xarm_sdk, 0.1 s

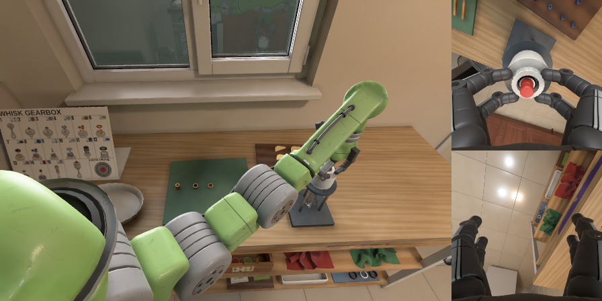R 473 -426 185, 0 0 -100, 64 77 0, 126, tips 18 -74 147, 18 74 147, -18 74 147, -18 -74 147. L 611 -40 223, -1 0 -100, 81 -58 -1, 35, tips 19 25 130, 18 -26 130, -18 -18 129, -18 19 130. Base. Head 28 46. Camera 105 35 741, 61 33 -72, 47 -88 0
right.set_servo_cartesian([473.2, -426.2, 185.0, 180.0, 0.0, 140.1])
right.set_gripper_position(850)
right.move_thumb(18.4, -73.8, 146.7)
right.move_index(18.4, 73.7, 146.7)
right.move_middle(-18.4, 73.7, 146.7)
right.move_ring(-18.4, -73.7, 146.7)
left.set_servo_cartesian([611.0, -40.5, 222.6, -179.6, 0.2, 54.3])
left.set_gripper_position(234)
left.move_thumb(19.0, 24.7, 130.1)
left.move_index(18.4, -26.1, 130.2)
left.move_middle(-18.4, -18.2, 129.2)
left.move_ring(-18.4, 19.0, 129.6)
base.move(0.0, 0.0, 0.0)
head.move(28.0, 45.8)

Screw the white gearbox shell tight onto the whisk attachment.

right.set_servo_cartesian([473.4, -426.2, 184.9, 180.0, 0.0, 140.1])
left.set_servo_cartesian([611.9, -40.2, 223.3, -179.8, 0.1, 53.6])
left.set_gripper_position(307)
left.move_thumb(19.1, 29.5, 130.3)
left.move_index(18.4, -32.2, 131.1)
left.move_middle(-18.4, -27.6, 129.6)
left.move_ring(-18.4, 28.9, 130.6)
